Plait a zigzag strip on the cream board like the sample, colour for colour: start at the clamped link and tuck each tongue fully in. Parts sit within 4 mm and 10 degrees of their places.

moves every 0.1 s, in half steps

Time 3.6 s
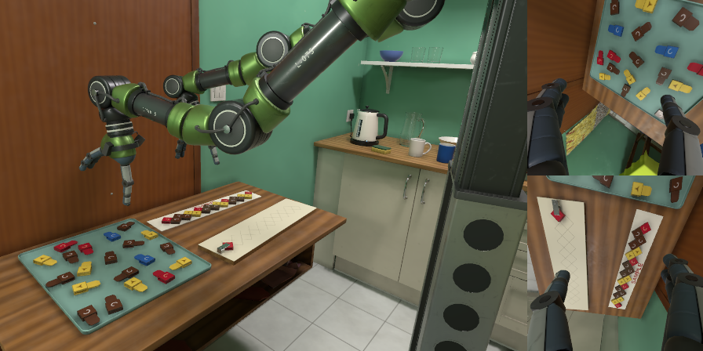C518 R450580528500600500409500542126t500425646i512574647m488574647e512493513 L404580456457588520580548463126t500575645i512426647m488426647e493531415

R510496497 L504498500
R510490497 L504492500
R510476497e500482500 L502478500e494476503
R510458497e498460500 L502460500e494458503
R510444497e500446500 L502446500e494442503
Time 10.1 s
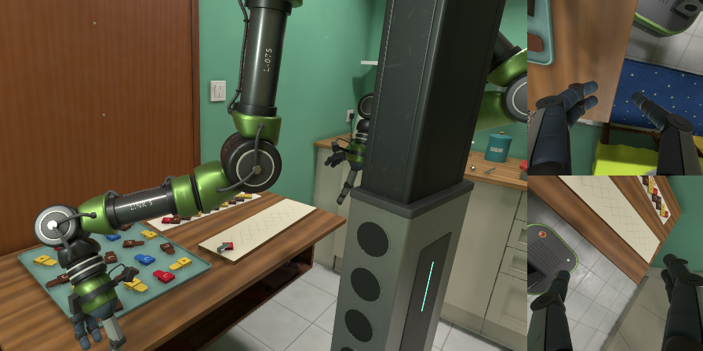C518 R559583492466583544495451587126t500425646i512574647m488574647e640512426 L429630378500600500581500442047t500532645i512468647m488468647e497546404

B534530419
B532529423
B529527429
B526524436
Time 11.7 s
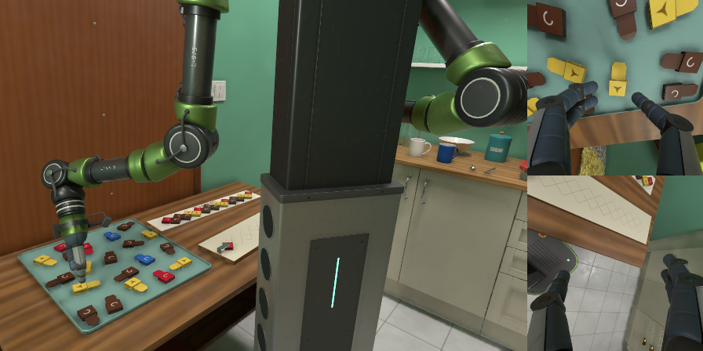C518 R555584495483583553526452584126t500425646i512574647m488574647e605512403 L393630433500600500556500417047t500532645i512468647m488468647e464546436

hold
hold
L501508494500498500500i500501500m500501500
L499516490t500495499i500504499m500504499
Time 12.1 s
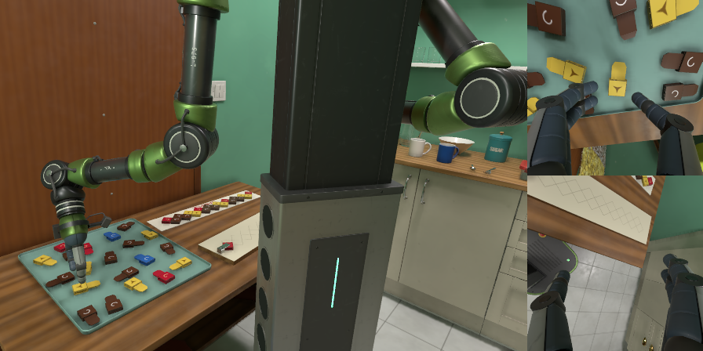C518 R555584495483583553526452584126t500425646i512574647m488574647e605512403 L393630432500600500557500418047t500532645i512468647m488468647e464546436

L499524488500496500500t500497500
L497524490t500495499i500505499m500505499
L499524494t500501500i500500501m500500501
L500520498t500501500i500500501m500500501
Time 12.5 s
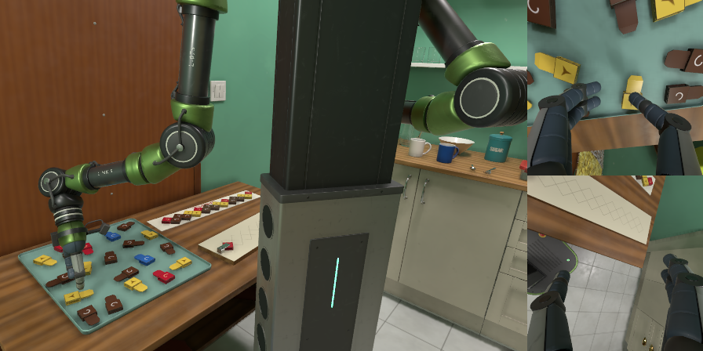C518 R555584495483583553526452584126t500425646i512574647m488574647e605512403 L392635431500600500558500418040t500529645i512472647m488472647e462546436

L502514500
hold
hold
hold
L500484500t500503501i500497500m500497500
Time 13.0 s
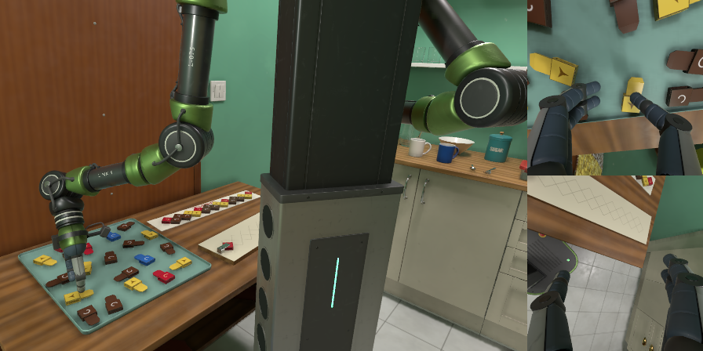C518 R555584495483583553526452584126t500425646i512574647m488574647e605512403 L393636431500600500558500418041t500530645i512471647m488471647e461546437

L500468500
L500460500
L502464500t500501500
L502478500
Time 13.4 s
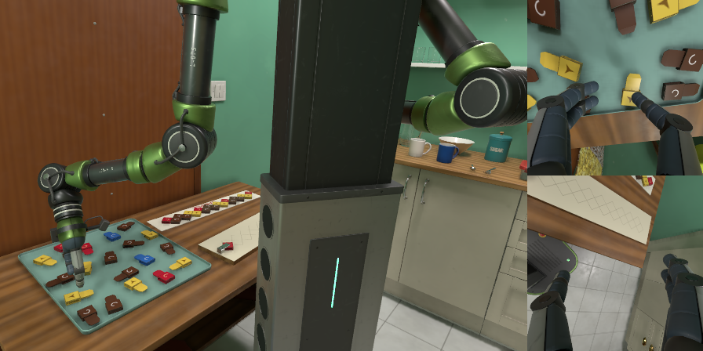C518 R555584495483583553526452584126t500425646i512574647m488574647e605512403 L392631431500600500558500418046t500532646i512469647m488469647e463546436

L502488500
hold
hold
hold
L500506484t500497499i500502499m500502499
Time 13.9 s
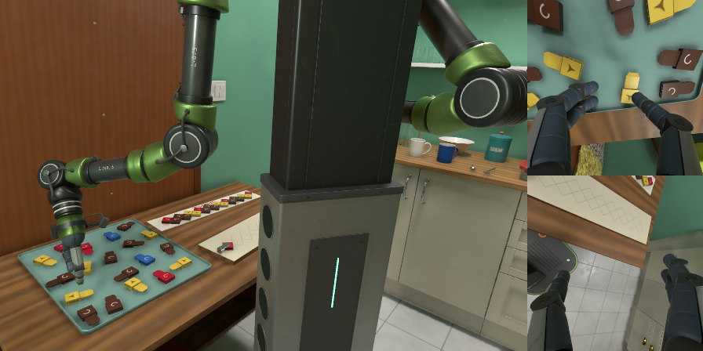C518 R555584495483583553526452584126t500425646i512574647m488574647e605512403 L393629431500600500558500418047t500532646i512469647m488469647e464546436

L501512468t500493499i500506499m500506499
L501518456t500497499i500502499m500502499
L502518458t500494499i500505499m500505499
L500518464t500502500i500499500m500499500
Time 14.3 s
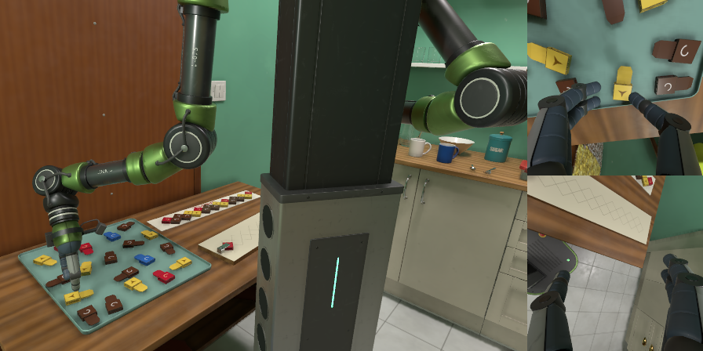C518 R555584495483583553526452584126t500425646i512574647m488574647e605512403 L393632425500600501558500418038t500528645i512472646m488472646e463546436

L501518474t500502501
L500520484
L501520492
L500514498
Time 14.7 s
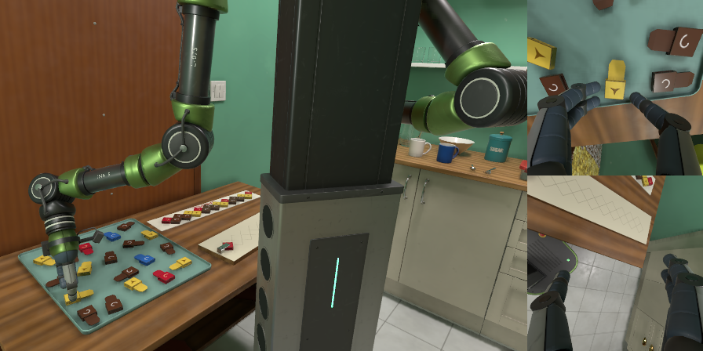C518 R555584495483583553526452584126t500425646i512574647m488574647e605512403 L393635421500600500558500418041t500530646i512472646m488472646e462546436

hold
hold
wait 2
L502504500
L502508500
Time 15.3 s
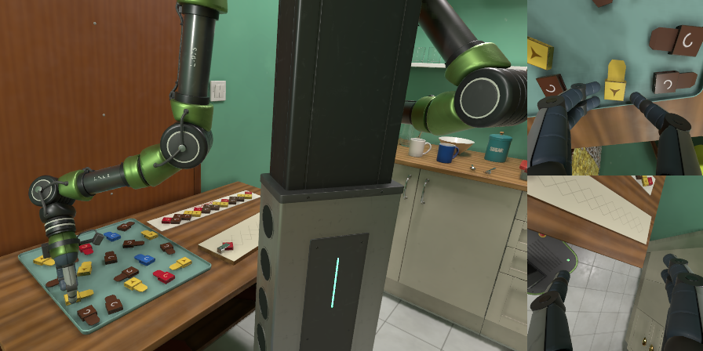C518 R555584495483583553526452584126t500425646i512574647m488574647e605512403 L393636421500600500558500418041t500530646i512471646m488471646e462546436

L502510500
L500512502
L500512502
L500512502
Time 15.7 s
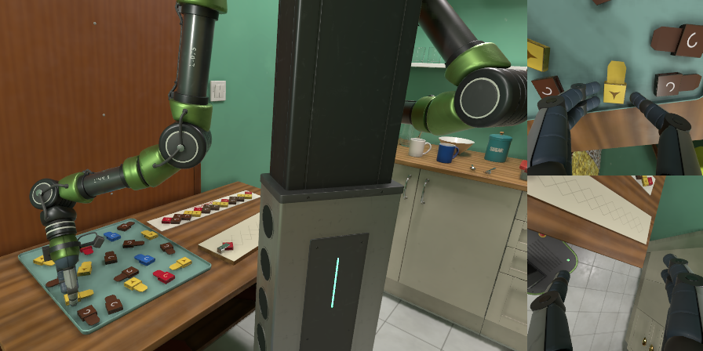C518 R555584495483583553526452584126t500425646i512574647m488574647e605512403 L393638422500600500558500418041t500530646i512471646m488471646e461546436

L500510500
L500512500
L500512500
L500500500
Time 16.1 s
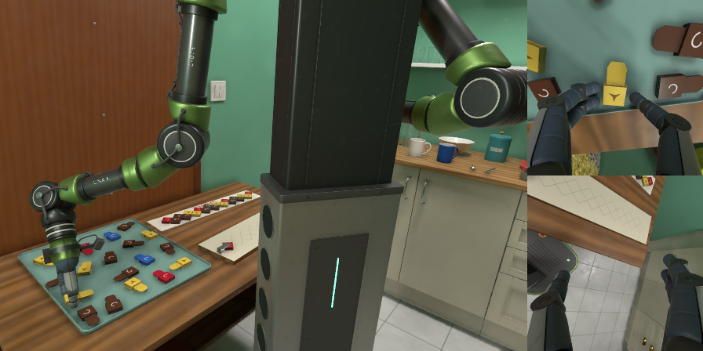C518 R555584495483583553526452584126t500425646i512574647m488574647e605512403 L393640421500600500558500418041t500529645i512471646m488471646e460546436

hold
L500498500
hold
hold
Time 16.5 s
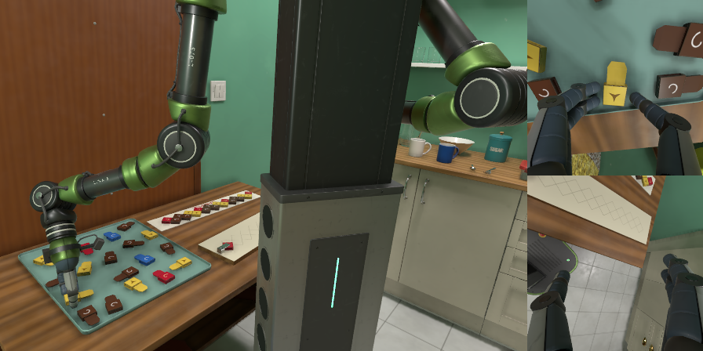C518 R555584495483583553526452584126t500425646i512574647m488574647e605513403 L393639421500600500558500418041t500530645i512471646m488471646e460546436

hold
L502500502500502500500t500497500i500502500m500502500
L502502502t500495500i500504500m500504500
L502502502t500495500
Lt500495500i500504501m500504501
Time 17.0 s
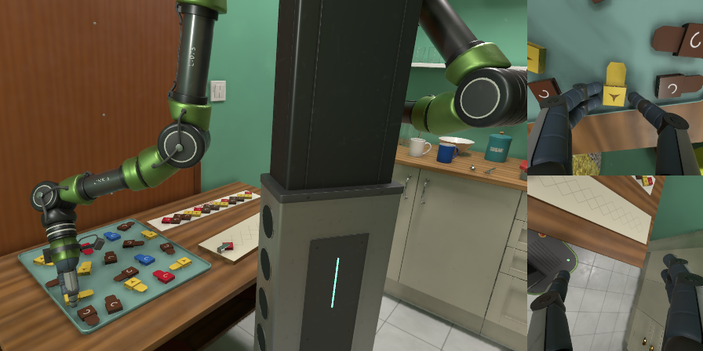C518 R555584495483583553526452584126t500425646i512574647m488574647e605512403 L393639422500600500557500418035t500526646i512474646m488474646e460546436

Lt500495500i500504501m500504501
Li500504500m500504500
Lt500498499i500502499m500502499
Lt500495499i500504499m500504499
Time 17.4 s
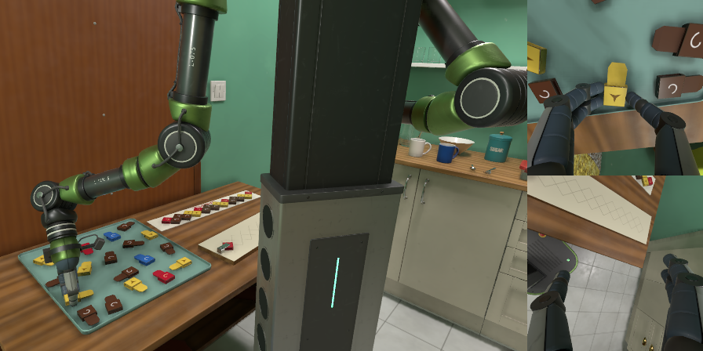C518 R555584495483583553526452584126t500425646i512574647m488574647e605512403 L393639422500600500557500418030t500523645i512477647m488477647e460546436

L502494500t500495498
L502480500i500504499m500504499
L507462509500504500500t500495499
L516448522500514500500t500495499
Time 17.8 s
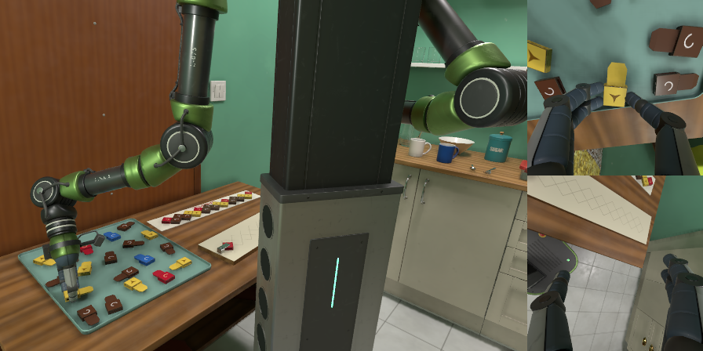C518 R555584495483583553526451584126t500425646i512574647m488574647e605512403 L393636422500600500556500417029t500523645i512477647m488477647e462546436

L539444548500530500500
L565448580500550500500
L583460600500564500500
L589474607500568500500
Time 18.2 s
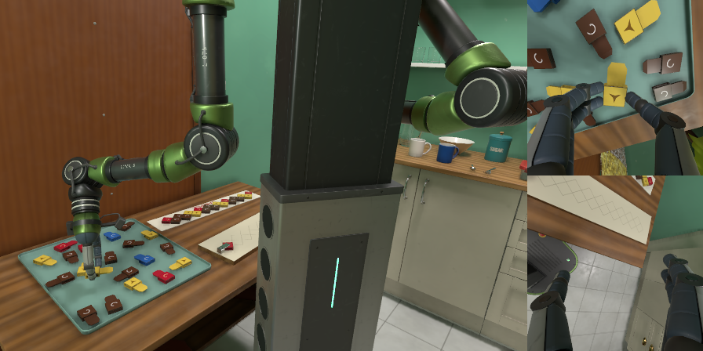C518 R555584495483583553526451584126t500425646i512574647m488574647e605512403 L403628435500600500532500405029t500522645i512477647m488477647e475546434

L589486601500566500500
L584494596500562500500
L579500588502558500500
L577502583502556500500
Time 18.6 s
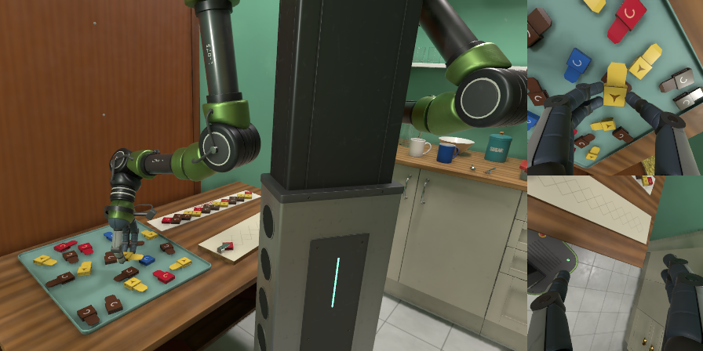C518 R555584495483583553526452584126t500425646i512574647m488574647e605512403 L417627450499600499497499400028t500522645i512477647m488477647e486544426

L574502579502554500500
L574502577502552498500
L574500575502550498500
L572500573502548498500
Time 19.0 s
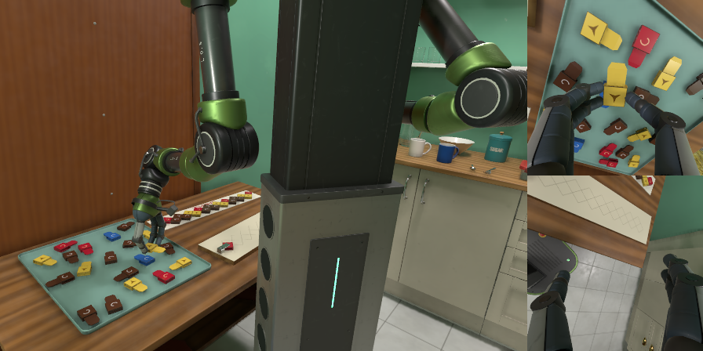C518 R555584495483583553526452584126t500425646i512574647m488574647e605512403 L429627463499600499468499405028t500522645i512477647m488477647e485543416

L574502571502548500500
L574502571502550500500
L578502572502552498500
L582502574500554498500
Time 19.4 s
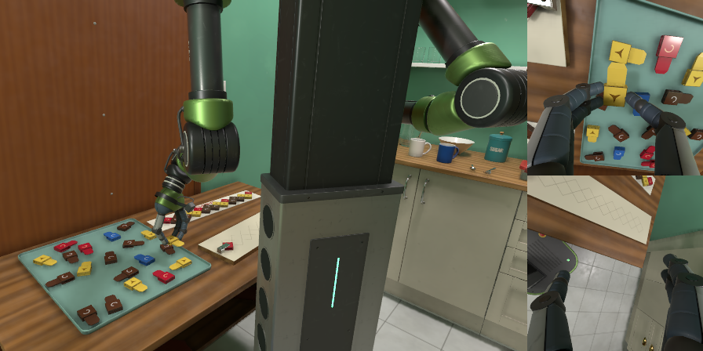C518 R555584495483583553526452584126t500425646i512574647m488574647e605512403 L441627474499600500442499418028t500522645i512477647m488477647e477543412

L586502578500556498500
L593502581500558498500
L599502586502564498500
L610504591502570498500
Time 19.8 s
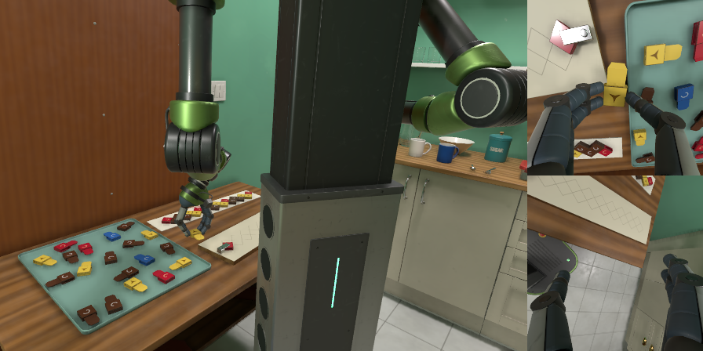C518 R555584495483583553526452584126t500425646i512574647m488574647e605512403 L456627488499600500418499442028t500522645i512477647m488477647e469544415

L612506591502570498500
L607510585500568498500
L592512569500556498500
L570514551500544498500
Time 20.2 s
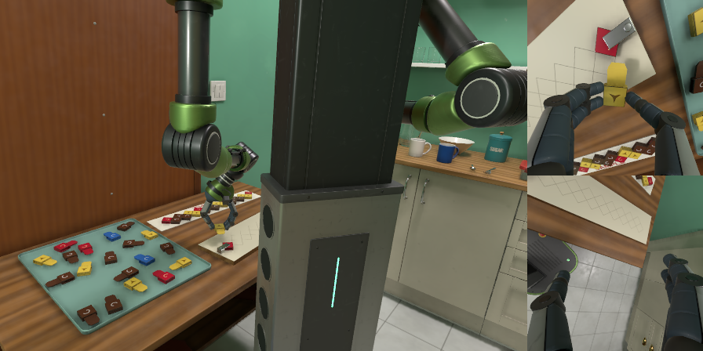C518 R555584495483583553526452584126t500425646i512574647m488574647e605512403 L473628501499600500403499475028t500522645i512477647m488477647e466546426

L545514532500528498500
hold
L507504507
L500500502
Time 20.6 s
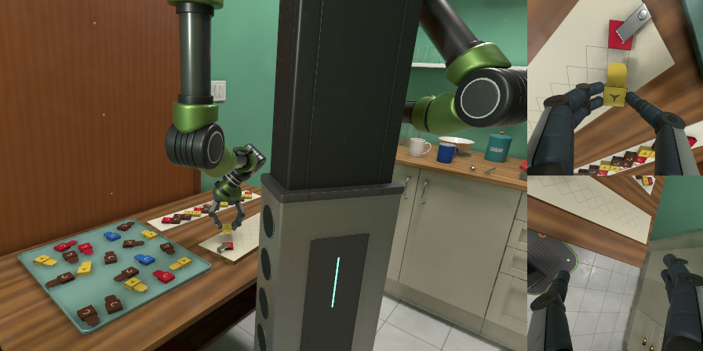C518 R555584495483583553526452584126t500425646i512574647m488574647e605512403 L477630504500600500401499484028t500522645i512477647m488477647e467546430

hold
hold
L499520494504500500500
L501540488
L502544484504500500500
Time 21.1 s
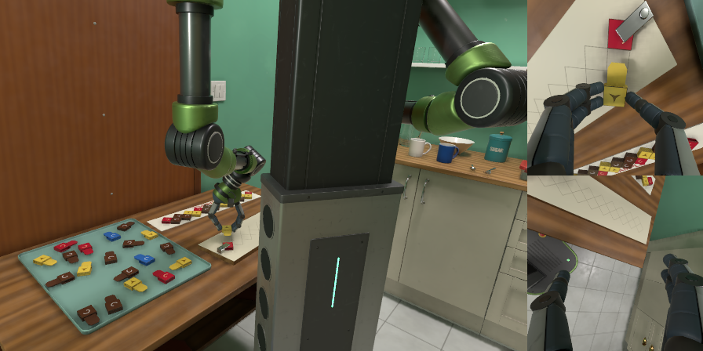C518 R555584495483583553526452584126t500425646i512574647m488574647e605512403 L477632503500600501401500484028t500522645i512477647m488477647e467546430

L502530484
L502514482502500500500
L502506478
L503502472
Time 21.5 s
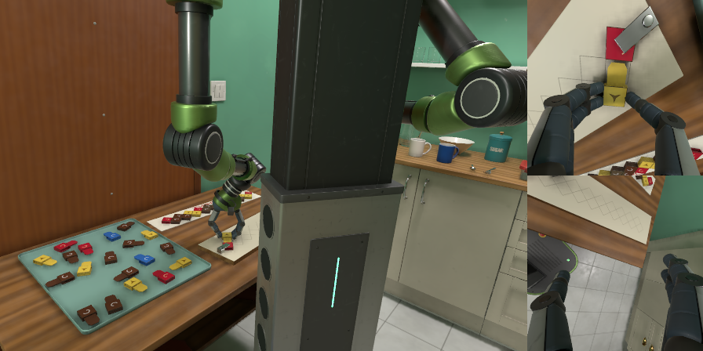C518 R555584495483583553526452584126t500425646i512574647m488574647e605512403 L477636500500600502401500484028t500522645i512477646m488477647e466546429

L505500467
L504500465
L505500467
L503500474
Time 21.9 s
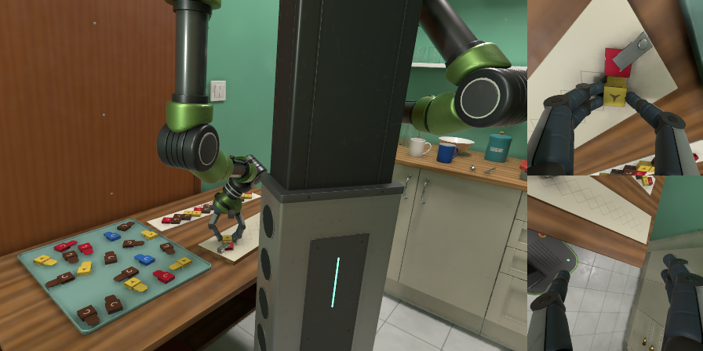C518 R555584495483583553526452584126t500425646i512574647m488574647e605512403 L478636495500600502401500484028t500522645i512477646m488477647e464546425

L502500482
L501500490
hold
hold
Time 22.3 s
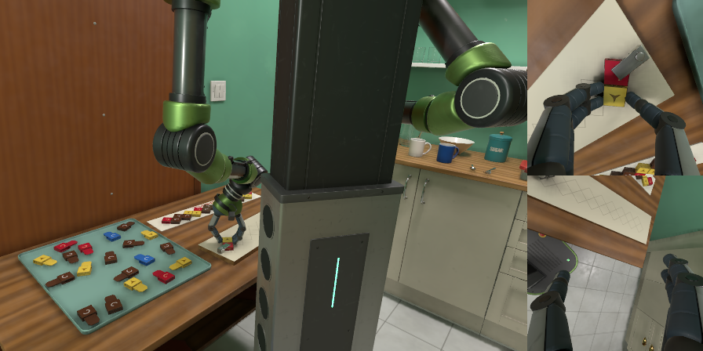C518 R555584495483583553526452584126t500425646i512574647m488574647e605512403 L479636493500600502401500484028t500522645i512477646m488477647e463545423

hold
Lt500496499i500503499
Lt500499500i500501500m500501500
Lt500501500i500499500m500499500
Lt500502500i500498500m500498500
Lt500503500i500496500m500496500
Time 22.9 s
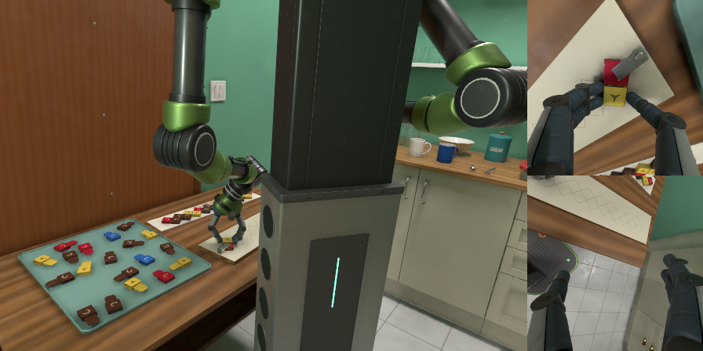C518 R555584495483583553526452584126t500425646i512574647m488574647e605512403 L479636493500600502401500484030t500524645i512476647m488476647e463545423

Lt500503500i500496500
Lt500503500
hold
L500496500i500498500
L500484500
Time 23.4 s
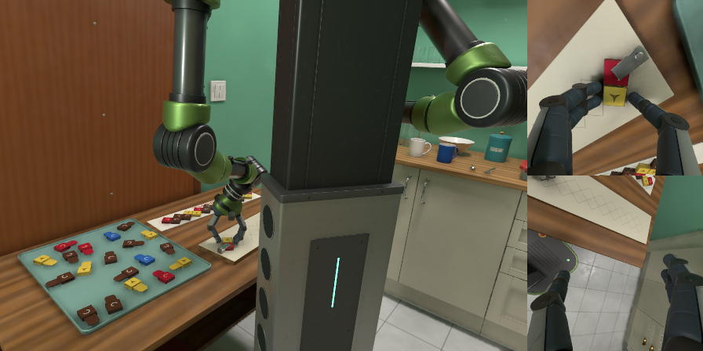C518 R555584495483583553526452584126t500425646i512574647m488574647e605512403 L479636493500600502401500484038t500527645i512472646m488473647e463545423

L496470500500498500500t500501500i500499500
L478460502500492500500i500501500
L454458507500484500500
L423464512500474500500
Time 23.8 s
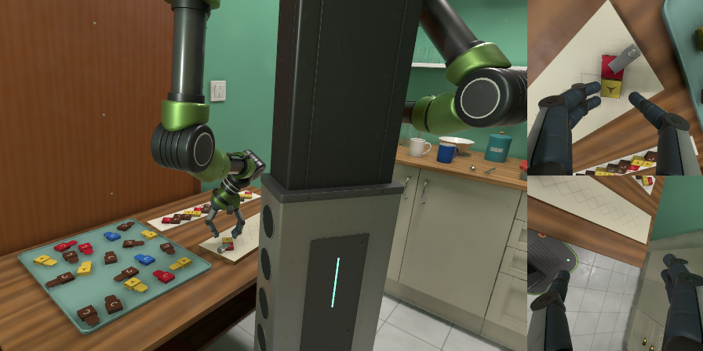C518 R555584495483583553526452584126t500425646i512574647m488574647e605512403 L476631493500600502402500481039t500528645i512472647m488473647e462545421

L399472514498466500500
L385482516498462500500
L377490519498458500500
L371496519500456500500
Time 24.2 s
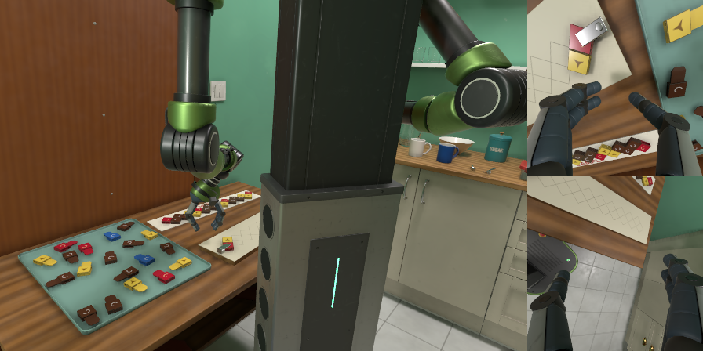C518 R555584495483583553526452584126t500425646i512574647m488574647e605512403 L459627495500600501408501462039t500528645i512473646m488473647e467545420

L366498522500454502500
L358500523500452502500
L352504523498450502500
L355506521498452502500
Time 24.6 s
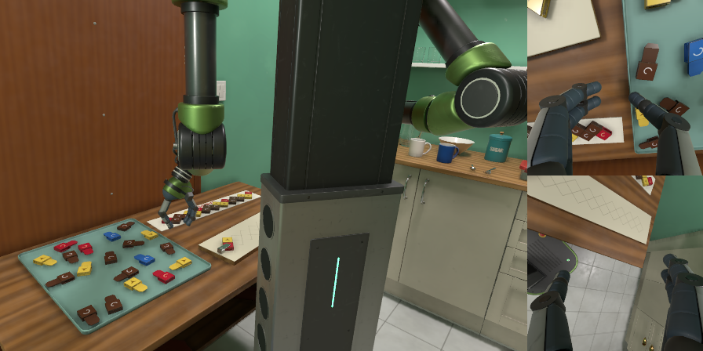C518 R555584495483583553526452584126t500425646i512574647m488574647e605512403 L436627499500600501421501438039t500528645i512473646m488473647e470546429

L367510520498456502500
L397510517498466502500
L425512512498474502500
L458508506
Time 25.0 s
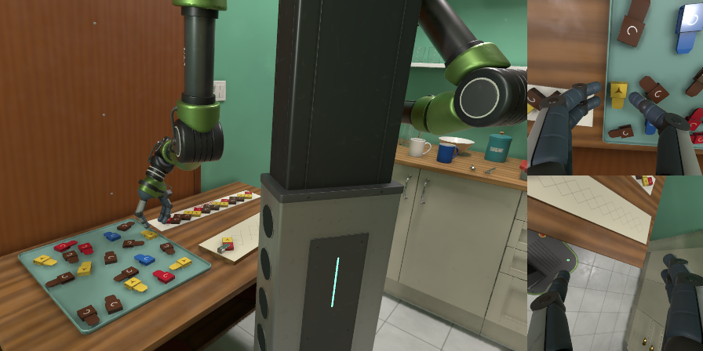C518 R555584495483583553526452584126t500425646i512574647m488574647e605512403 L417629502500600500436500423039t500528645i512473646m488473647e465546442

hold
hold
hold
hold
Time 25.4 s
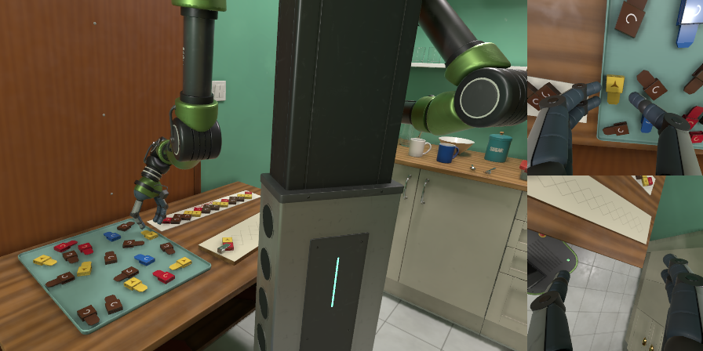C518 R555584495483583553526452584126t500425646i512574647m488574647e605512403 L415629502500600500439500421039t500528645i512473646m488473647e464546444

hold
L515508512504500498500
L533514527506500495500
L544520538507500493500
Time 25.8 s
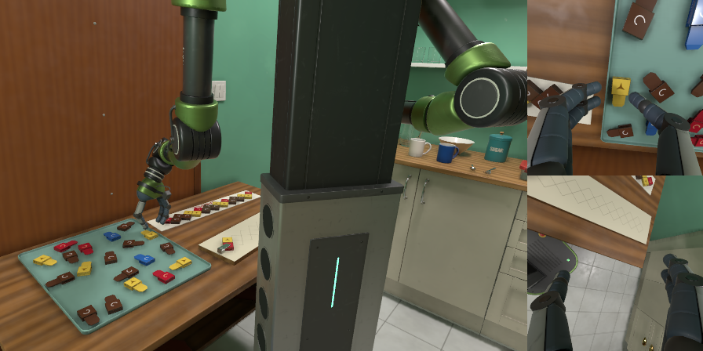C518 R555584495483583553526452584126t500425646i512574647m488574647e605512403 L418631505501600502439502421039t500528645i512473646m488473647e464546445

L546520537507500493500
L537520530507500493500
L529520523
L515520512504500498500
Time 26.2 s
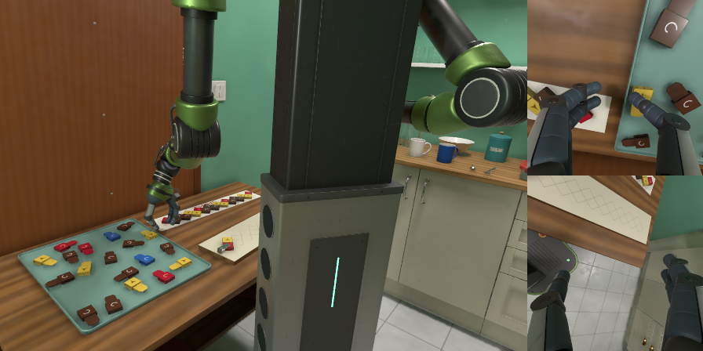C518 R555584495483583553526452584126t500425646i512574647m488574647e605512403 L424634510504600505439506421039t500528645i512473646m488473647e464546447

L507520505
L502516500
L500510500
L498504500
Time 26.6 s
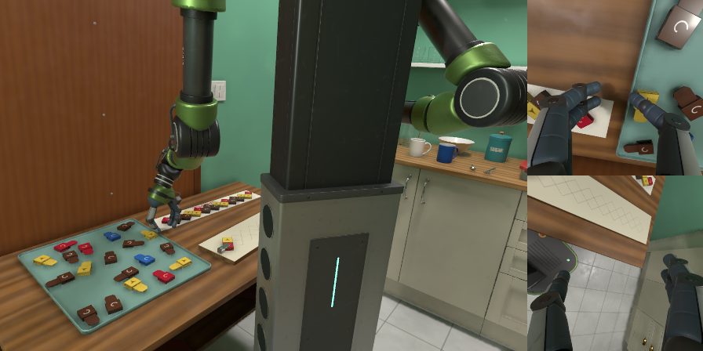C518 R555584495483583553526452584126t500425646i512574647m488574647e605512403 L424637510504600506439507421039t500528645i512473646m488473647e463545448

L494502501
L486500497
L478500496
L472500497
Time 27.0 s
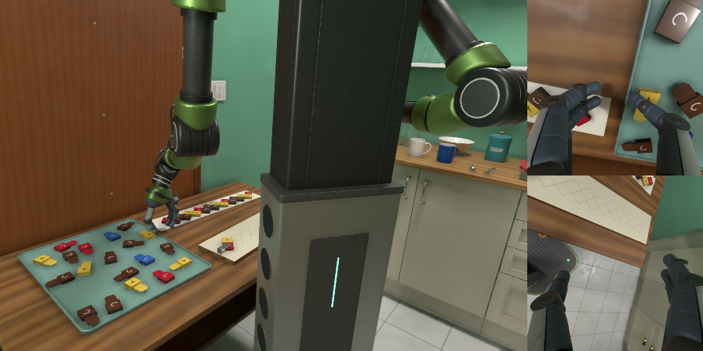C518 R555584495483583553526452584126t500425646i512574647m488574647e605512403 L422637510504600506439507421039t500528645i512473646m488473647e463545449

L472500497
L478498496
L486498497
L494496499
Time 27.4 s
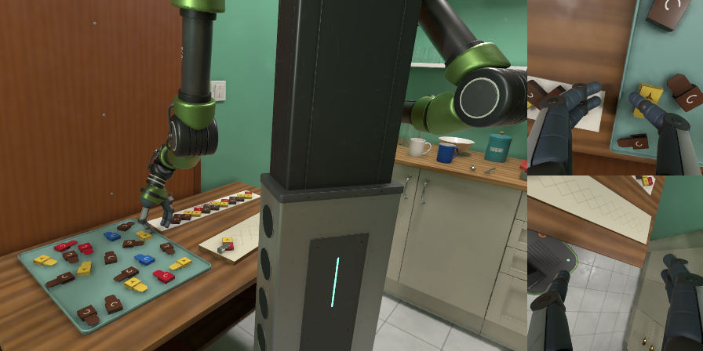C518 R555584495483583553526452584126t500425646i512574647m488574647e605512403 L418637510504600506439507421039t500528645i512473646m488473647e462545450

L496494498
L489490489
L476484478
L456482462494500505500
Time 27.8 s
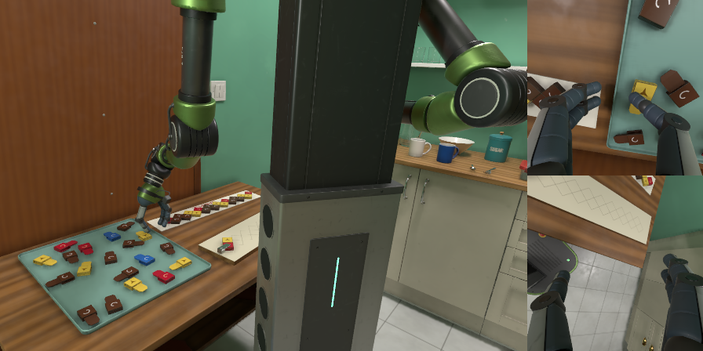C518 R555584495483583553526452584126t500425646i512574647m488574647e605512403 L416635508504600506439507421039t500528645i512473646m488473647e462545449

L443482452489500509500
L454488459489500509500
L473494475
hold
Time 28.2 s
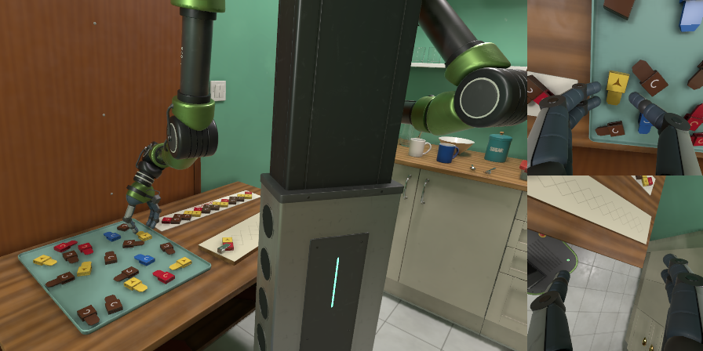C518 R555584495483583553526452584126t500425646i512574647m488574647e605512403 L409633502500600501439501421039t500528645i512473646m488473647e462545447

hold
hold
hold
L506502495500508500500t500498500i500502500m500502500
L511506491500514500500t500494499i500504499m500505499
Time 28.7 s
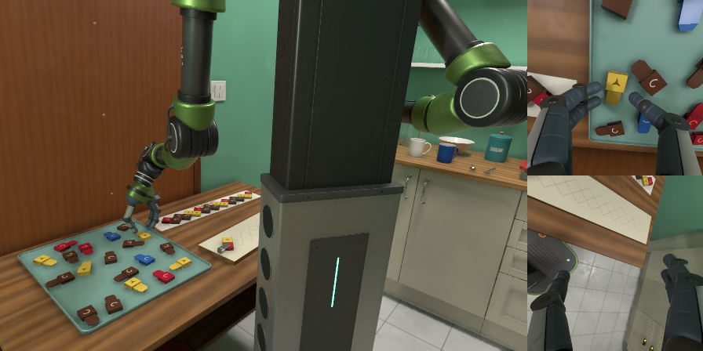C518 R555584495483583553526452584126t500425646i512574647m488574647e605512403 L409634501500600500437500422037t500527645i512473646m488473647e462545447

L513508489500516500500t500498500i500501500m500502500
L513510491500514500500t500501500m500500499
L508518495m500498500
L504528498m500499500
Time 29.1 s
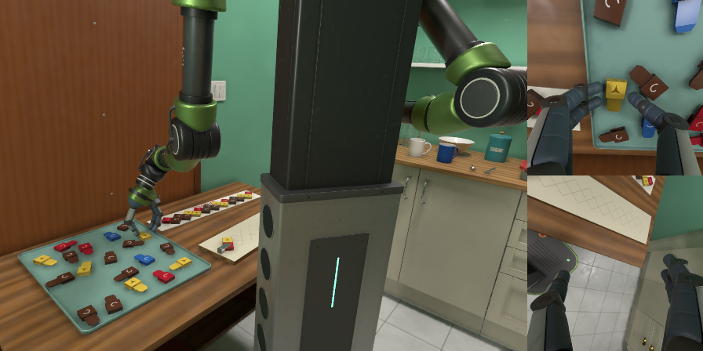C518 R555584495483583553526452584126t500425646i512574647m488574647e605512403 L411636500500600500431500427036t500527645i512474646m488474646e463546445

L502530498500502500500
L500522500
L500512500
hold
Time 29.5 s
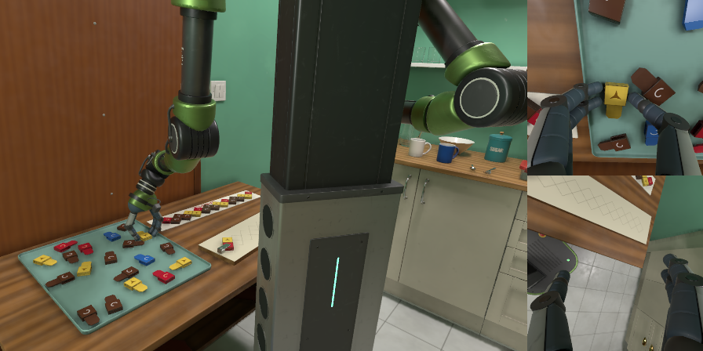C518 R555584495483583553526452584126t500425646i512574647m488574647e605512403 L411639500500600500431500428036t500527645i512474646m488474646e462546446

hold
Lt500496500i500504500m500504500
hold
Lt500495500i500505500m500504500
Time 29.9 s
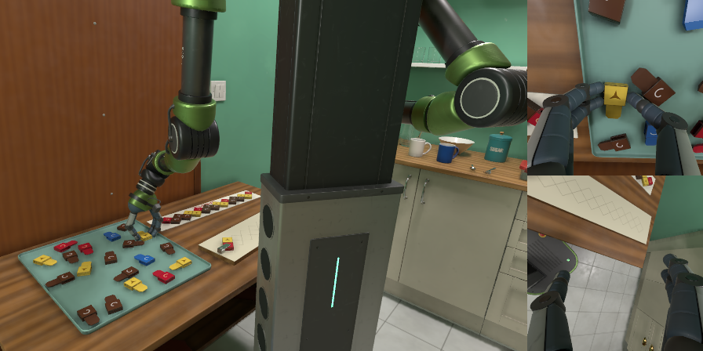C518 R555584495483583553526452584126t500425646i512574647m488574647e605512403 L411639500500600500431500428031t500525645i512477646m488477646e462545446

Lt500499500i500501500m500500501
Lt500497499i500502499m500502499
Lt500495499i500503499m500503499
Lt500494499i500504499m500504499
Lt500495499
hold
Li500504499m500504499
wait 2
